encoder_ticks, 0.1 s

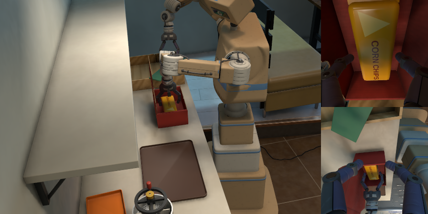R joints 131 54 -124 113 -62 31 -28, 362 -283 1040, 0 35 -94, -100 1 0, 42, tips 0 -30 146, 0 29 146. L joints 96 -7 -109 81 -63 7 10, 368 -16 893, 2 -14 -99, 98 18 0, 82, tips 0 49 146, 0 -49 147. Torso joints 523. Base. Camera 206 1691 2049, 10 -82 -57, -99 -6 -9
3538,2666,632,3339,1347,2396,1734,42,0,-30,146,0,29,146,3143,1965,813,2972,1327,2124,2163,82,0,49,146,0,-49,147,523,0,0,2048

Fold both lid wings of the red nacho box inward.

3538,2667,632,3339,1347,2395,1734,43,0,-30,147,0,29,146,3199,1975,835,3006,1309,2165,2191,79,0,47,146,0,-46,147,524,0,0,2048
